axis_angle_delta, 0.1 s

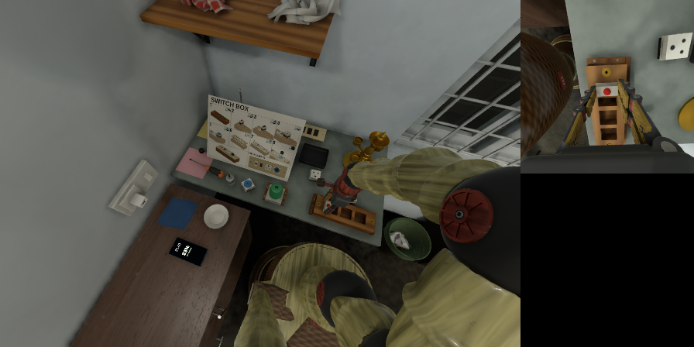R 349 -2 64, 1 0 -100, 100 -8 1, 42. Base. Camera 29 207 852, 44 12 -89, 26 -97 0

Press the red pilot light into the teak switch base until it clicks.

position: -0.2 0.0 -1.6; rotation: 0.48 0.87 -0.08 0.1; gripper: 3.4
base: 0.0 0.0 0.0
